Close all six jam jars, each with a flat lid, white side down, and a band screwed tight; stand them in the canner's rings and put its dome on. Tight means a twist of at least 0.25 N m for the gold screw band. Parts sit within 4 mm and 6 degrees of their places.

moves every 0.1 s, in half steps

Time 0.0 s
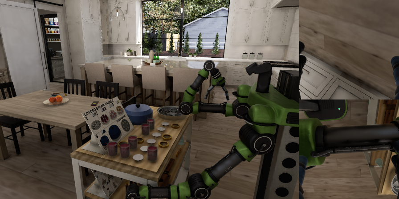C517 R619598577500600500404500528126t500425646i512574647m488574647e571621593 L467749447452588497584545471126t500575645i512426647m488426647e565683456

R503500501 L502498499
L503498485500498500500
L506498462500494500500
L510498429500486500500
L515498399500482500500
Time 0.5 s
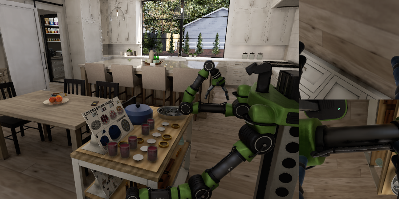C517 R619599577500600500404500528126t500425646i512574647m488574647e571621593 L468749439453588495586545475126t500575645i512426647m488426647e565683453

L519498389500480500500
L519498398500482500500
L515498431500486500500
L509496464
hold
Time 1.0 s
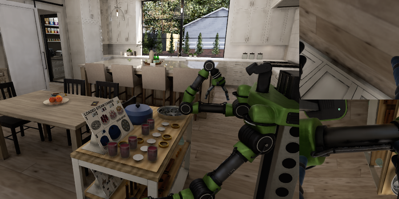C517 R619599577500600500404500528126t500425646i512574647m488574647e571621593 L470749422453588490588545484126t500575645i512426647m488426647e565683446

hold
L502498499
hold
R503496501 L500496500
R503490501e500494500 L501488502e498488501
R503480501e500484500 L501478502e498478501
R503468501e500472500 L503466501e498466501
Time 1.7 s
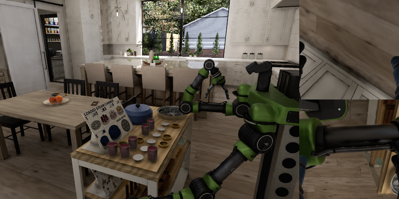C517 R619597577500600500404500528126t500425646i512574647m488574647e571620593 L470748422454588490588545484126t500575645i512426647m488426647e565682446

R503458501e500462500 L503456501e498456501
R503448501e500452500 L503446501e498450501
R503438501e500442500 L502436499e498448501
R503442501e500446500 L502440499e498448501
R503448501e500450500 L502444499e498448501
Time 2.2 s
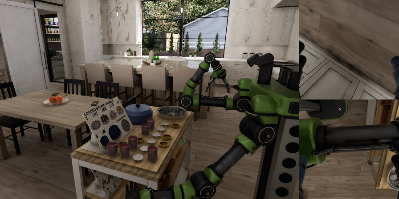C517 R619584577500600500404500528126t500425646i512574647m488574647e571608593 L470735422453588490588545484126t500575645i512426647m488426647e566672446

R503452501e500456500 L503450501e498448501
R503450501e500454500 L501448502e498448501
R503452501e500456500 L501450502e498448501
R503450501e500454500 L501448502e498450501
R503452501e500456500 L503450501e498450501
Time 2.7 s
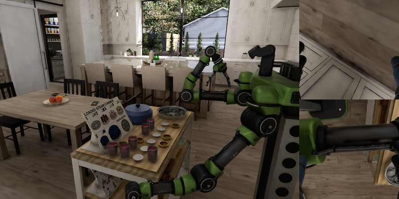C517 R619573577500600500404500528126t500425646i512574647m488574647e571597593 L470724422453588490588545484126t500575645i512426647m488426647e566661446

R503452501e500456500 L503450501e498450501
R503454501e500458500 L503452501e498448501
R503450501e500454500 L503448501e497448499
R503450501e500454500 L503450501e497448499
R504452500e500456500 L502450499e497448499
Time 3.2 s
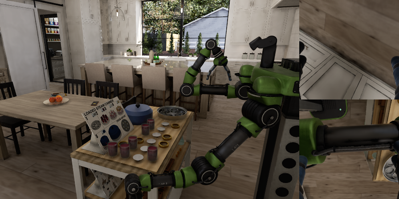C517 R619563577500600500404500528126t500425646i512574647m488574647e571586593 L470714422454588490588545484126t500575645i512426647m488426647e566650446

R504452500e500456500 L502450499e497448499
R503452501e500456500 L500450500e497448499
R504450502e500454500 L501448502e498450501
R504454502e500458500 L501452502e498450501
R504454502e500458500 L503452501e498450501
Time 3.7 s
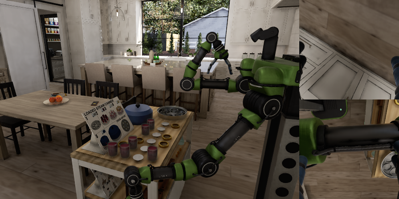C517 R619552577500600500404500528126t500425646i512574647m488574647e571576593 L470703422453588490588545484126t500575645i512426647m488426647e566640446

R503452501e500458500 L503450501e498450501
R503454501e500458500 L503452501e498450501
R503452501e500456500 L503450501e498450501
R503454501e500458500 L503452501e497450499
R503454501e500458500 L503450501e497450499
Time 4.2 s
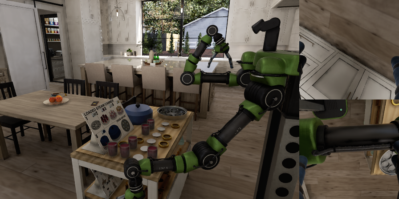C517 R619542577500600500404500528126t500425646i512574647m488574647e571565593 L470693422453588490588545484126t500575645i512426647m488426647e566629446

R503458501e500462500 L503456501e496448500
R503464501e502470499 L503464501e496446500
R503476501 L503474501e496460500
hold
hold
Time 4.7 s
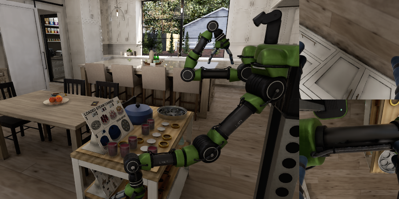C517 R619536577500600500404500528126t500425646i512574647m488574647e571559593 L470687422454588490588545484126t500575645i512426647m488426647e566620446

hold
R504496502
R505492501 L500492500
R505484501e500488500 L503482501e496482500
R504474500e499478498 L503470501e496470500
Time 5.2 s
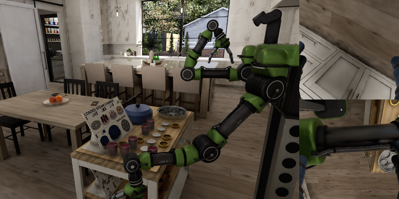C517 R619535577500600500404500528126t500425646i512574647m488574647e571558593 L470686422454588490588545484126t500575645i512426647m488426647e566620446

R503464501e500468500 L503460501e497458499
R503454501e500460500 L503452501e497452499
R503444501e500448500 L503442501e498448501
R503438501e500442500 L503436501e498446501
R504442500e500446500 L503440501e496446500
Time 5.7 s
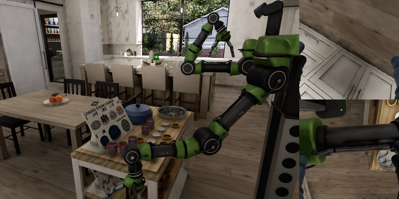C517 R619524577500600500404500528126t500425646i512574647m488574647e571547593 L470675422453588490588545484126t500575645i512426647m488426647e566610446

R505446501e500450500 L503446501e496446500
R504450502e500454500 L503448501e496446500
R503448501e500454500 L501446502e496446500
R503452501e500456500 L503448501e496448500
R503452501e500458500 L503450501e496448500
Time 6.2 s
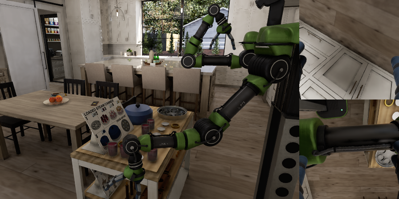C517 R619512577500600500404500528126t500425646i512574647m488574647e571535593 L470663422453588490588545484126t500575645i512426647m488426647e566599446

R504450502e500456500 L503448501e497448499
R504450502e500456500 L503448501e496448500
R504452500e500456500 L503450501e496448500
R504454500e500458500 L503452501e496448500
R503450501e500456500 L503450501e496448500
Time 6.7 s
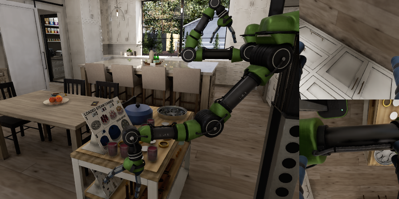C517 R619502577500600500404500528126t500425646i512574647m488574647e571525593 L470653422454588490588545484126t500575645i512426647m488426647e566589446

R503450501e500456500 L503448501e496448500
R504452502e500458500 L503450501e496448500
R505452501e500458500 L503450501e496448500
R505452501e500456500 L503450501e496448500
R503450501e500456500 L503448501e496448500
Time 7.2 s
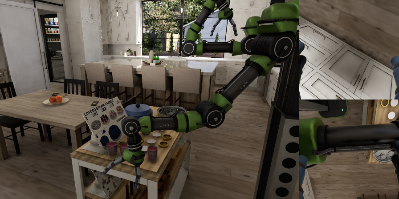C517 R619490577500600500404500528126t500425646i512574647m488574647e571514593 L470641422454588490588545484126t500575645i512426647m488426647e566578446

R503452501e500458500 L503450501e496448500
R503454501e500460500 L503452501e496448500
R503452501e500458500 L503450501e496448500
R504452502e500456500 L503450501e496448500
R505452501e500458500 L503450501e496448500
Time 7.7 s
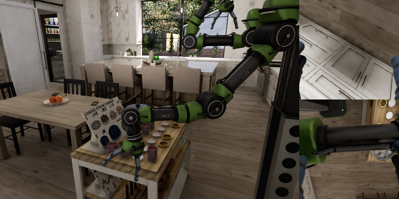C517 R619481577500600500404500528126t500425646i512574647m488574647e571503593 L470632422454588490588545484126t500575645i512426647m488426647e566567446

R505456501e500460500 L503454501e496448500
R504462500e502468499 L503460501e496448500
R503472501e502478499 L503470501e496454500
R503484501 L503480501e496470500
Le496486500
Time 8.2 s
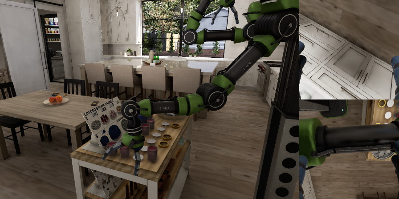C517 R619473577500600500404500528126t500425646i512574647m488574647e571496593 L470624422453588490588545484126t500575645i512426647m488426647e566558446

hold
hold
hold
R504498502499500498500t500501500i500499500m500499500 L506496503t500499500i500501500m500501500
R497498502497498490500t500509500i500491500m500491500 L519496512500496500500t500491500i500509500m500509500
R485500502492496479500t500512500i500488500m500488500 L535496524499490498500t500488500i500512500m500512500
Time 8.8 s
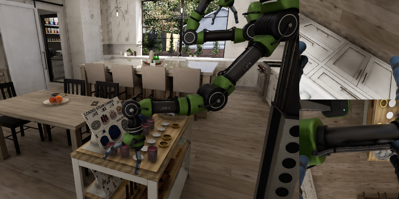C517 R618473577503600499404504528121t500430646i512568647m488568647e571497593 L472624423454588489588545486123t500570646i512431647m488431647e567559446

R465506500483494459500t500511500i500489500m500489500 L548498535501478497500t500489500i500511500m500511500
R446516495474490443500t500510499i500490499m500490499 L554498540501466495500t500489500i500511500m500511500
R423536480460488428500t500511500i500489500m500489500 L551498544506452494500t500489500i500511500m500511500
R412556464447486422500t500511500i500489500m500489500 L546498543506444494500t500489500i500511500m500511500
R415570446437490421500i500495500m500495500 L539498540508440498500t500489500i500511500m500511500
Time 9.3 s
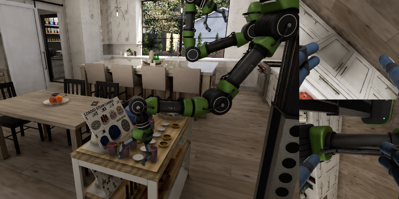C517 R606478573545587479414548515091t500445646i512553647m488553647e575523585 L481624431461590479590542511091t500555646i512447647m488447647e574565450

R425574431433498421500t500507500i500494500m500494500 L535496540510438501500t500497500i500502500m500502500
R439564420432508419500t500502500i500498500m500498500 L534498538512438505500t500487500i500510500m500510500
R448550415433516417500t500504500i500496500m500496500 L535500540515438505500t500499500i500501500m500501500
R446532416438526414500t500510500i500492500m500492500 L542502540517440502500t500488499i500510500m500510500
R439516420443534411500t500502500i500497500m500497500 L551504540517440497500t500503500i500499500m500499500
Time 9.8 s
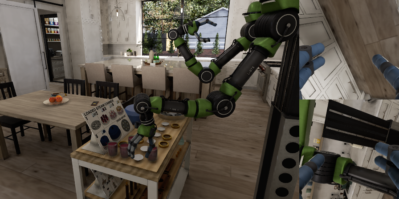C517 R591490553580516442465591477073t500455646i512545647m488545647e596557573 L490624440473592472571539559069t500543646i512457647m488457647e579568453

R424506429450540411500t500508500i500493500m500493500 L561506541519440493500
R412502436458544413500t500496500i500502500m500502500 L568510541519440489500t500505500
R393508444467548413500 L577510541520440486500
R381520451475552413500 L582512540519440484500
R375540460481556416500 L582514540518440487500
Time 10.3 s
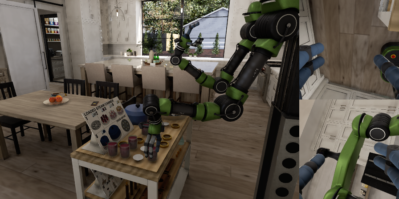C517 R567491540543452424515587453075t500453646i512546647m488546647e620573567 L506627449494597477539524589076t500547646i512454647m488454647e588574453

R376558466489556421500 L577516541517440490500
R376582475495556420500 L572518539516440495500
R376602482501556418500 L564520539513440499500
R388618491504550419500 L559522537513442502500
R405628500505544421500 L556524537512442505500
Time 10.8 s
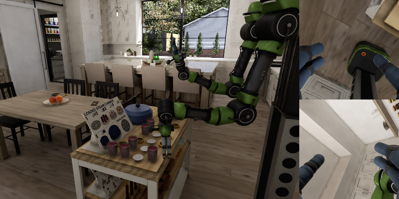C517 R538512535477443421542568439076t500453646i512546647m488546647e639580564 L521632458504599488495513599076t500547646i512454647m488454647e604579455

R422642509504536419500 L556528537513442506500
R437652516500530417500 L556530537512444509500
R455662522497526416500 L553530536510450508500
R470668524494524415500 L552530534507458508500
R487674529493524416500 L549528532506470506500
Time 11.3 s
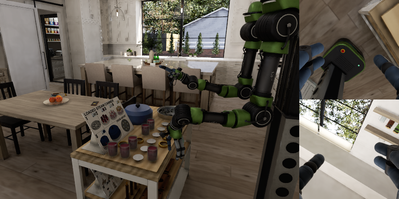C517 R525548539433472431561533428076t500453646i512546647m488546647e657582563 L533639465502600496457504590076t500547646i512454647m488454647e624582457

R501676530494524418500 L541524527505484504500
R520680530496524419500 L526516517502492503500
R536680530496524419500
R554680533499524419500 L506502503
R570676536504524419500
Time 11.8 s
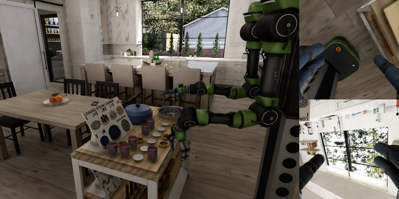C517 R529586545418513444556496417076t500453646i512546647m488546647e671582563 L537641468501600498452502588076t500547646i512454647m488454647e631582457

R588670539513522419500
R601664543520518419500
R614650545527512424500
R622636547531508426500
R633618550538502427500
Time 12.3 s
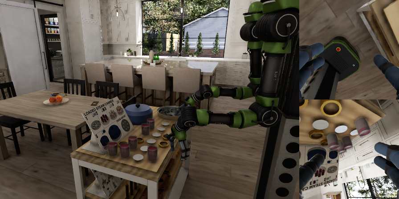C517 R555626556438569462535481408076t500453646i512546647m488546647e681580563 L537641469501600498452502588076t500547646i512454647m488454647e631582457

R642606553542496425500
R648586559545488427500
R645568561545482430500
R625542559543476438500 L502498499
R601524554539474447500
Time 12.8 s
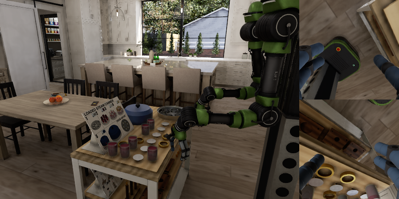C517 R586643569486598486539493408076t500453646i512546647m488546647e686579564 L537641469501600498452502588076t500547646i512454647m488454647e631582457

R565508541530476464500
R535502528522482478500
R515498514512490488500
hold
R501498502502498499500
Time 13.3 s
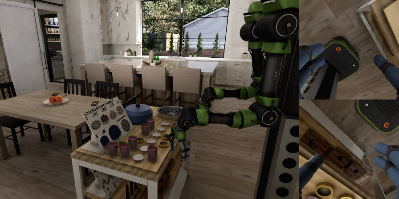C517 R593643574501600498547498412076t500453646i512546647m488546647e687578564 L537641468501600498452502588076t500547646i512454647m488454647e631582457

hold
hold
R503500501
hold
hold
L503498501
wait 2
E506509
E521532
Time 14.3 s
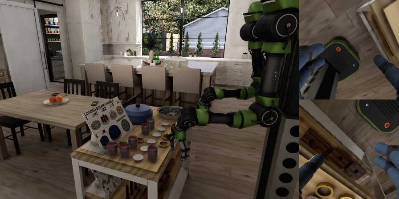C517 R593644574501600498547498412076t500453646i512546647m488546647e687578564 L537641469501600498452502588076t500547646i512454647m488454647e631582457

E540559
E552577
E549572
E533548
hold
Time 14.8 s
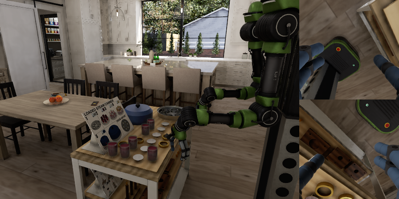C517 R593644574501600498547498412076t500453646i512546647m488546647e687578564 L537641469501600498452502588076t500547646i512454647m488454647e631582457

hold
hold
hold
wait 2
B501499500
B507496498
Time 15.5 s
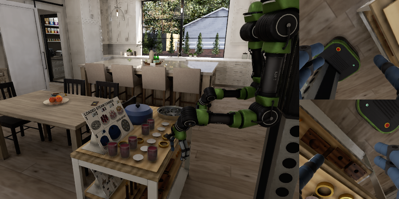C517 R593643574501600498547498412076t500453646i512546647m488546647e687578564 L537641469501600498452502588076t500547646i512454647m488454647e631582457

B518490494
B529482491
L494502508 B539476488
B547471486
B551468484
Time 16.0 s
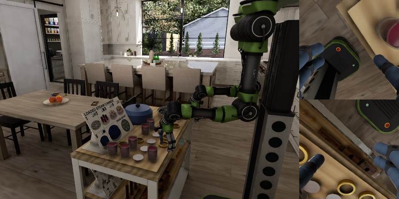C517 R581643595501600498544498410076t500453646i512546647m488546647e676578578 L520641491500600498456502590076t500547646i512454647m488454647e616582473

B552467484
B551469485
B546472486
B539476488
B530482490
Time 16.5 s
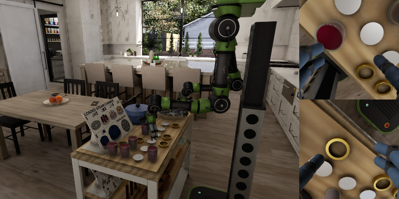C517 R567644620501600498539498408076t500453646i512546647m488546647e660578600 L502641520501600497460503592076t500547646i512454647m488454647e595582499

B520488494
hold
hold
hold
hold
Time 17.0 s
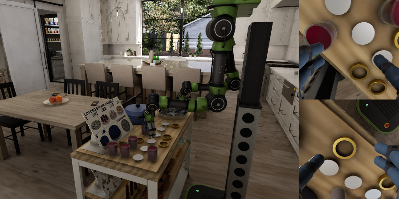C517 R565643624500600498538498408076t500453646i512546647m488546647e658578605 L499641525500600498461502592076t500547646i512454647m488454647e591582504

hold
hold
hold
hold
hold
